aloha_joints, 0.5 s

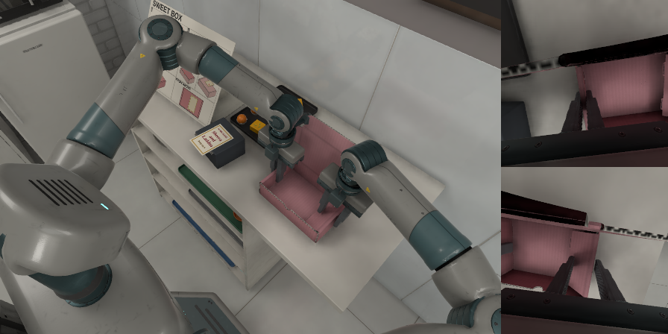R joints 96 34 -90 109 -83 87 -105, 563 -117 48, 0 8 -100, 0 -100 -8, 45. L joints 109 24 -111 106 -76 74 -104, 565 79 27, 0 0 -100, -1 -100 0, 9. Torso joints 558. Camera 128 -266 819, 41 43 -80, 72 -69 0
[1.909, 0.420, -1.937, 1.848, -1.327, 1.284, -1.817, 0.07, 1.679, 0.598, -1.569, 1.903, -1.446, 1.524, -1.831, 0.35, 0.558]

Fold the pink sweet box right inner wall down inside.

[1.906, 0.420, -1.937, 1.848, -1.328, 1.280, -1.818, 0.00, 1.672, 0.578, -1.606, 1.903, -1.484, 1.555, -1.814, 0.35, 0.558]
